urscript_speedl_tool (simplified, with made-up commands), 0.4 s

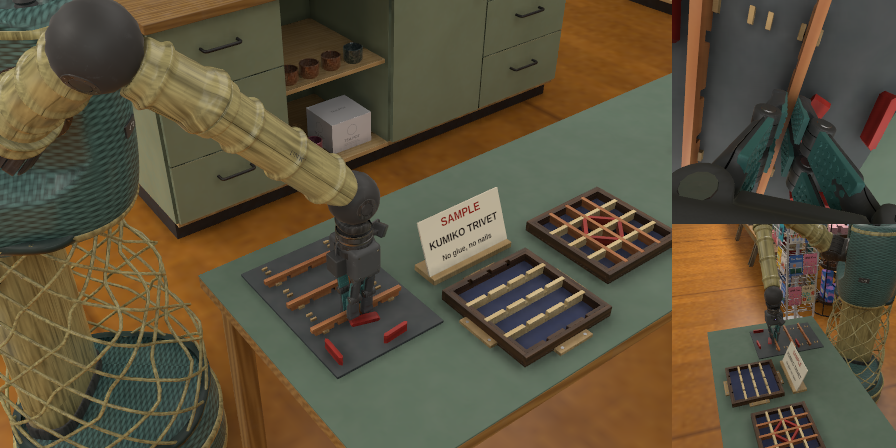R 7 951 1050, 1 100 0, 56 0 -83, 7. Base. Camera 982, -2 59 81, 100 3 0

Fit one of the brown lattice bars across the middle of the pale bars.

speedl(in_tool([0.018, 0.011, -0.075, 0.00, 0.00, 0.20]), a=5)
rq_move(255)
set_base([0.000, 0.000, 0.000])
